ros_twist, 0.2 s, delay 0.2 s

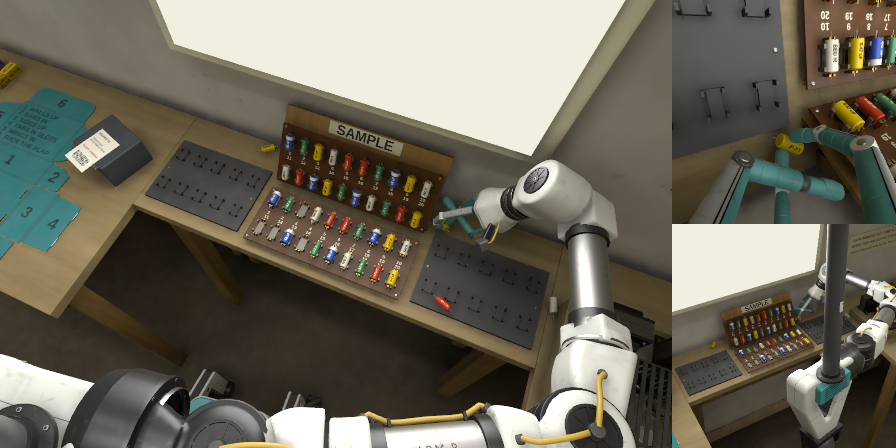R 577 -437 15, 16 41 -90, 68 61 40, 40, tips 0 53 154, 11 6 199, -13 5 199. Base. Camera 95 -334 873, 45 13 -88, 24 -97 -2

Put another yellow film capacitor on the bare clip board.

twist: {linear: {x: -0.222, y: 0.037, z: 0.062}, angular: {x: -0.06, y: -0.04, z: 0.22}}
gripper: {position: 0.025}
thumb: {thumb_x: 0.000, thumb_y: 0.000, thumb_z: 0.000}
index: {index_x: 0.000, index_y: 0.000, index_z: 0.000}
middle: {middle_x: 0.000, middle_y: 0.000, middle_z: 0.000}
cmd_vel: {linear: {x: 0.000, y: 0.000}, angular: {z: 0.00}}
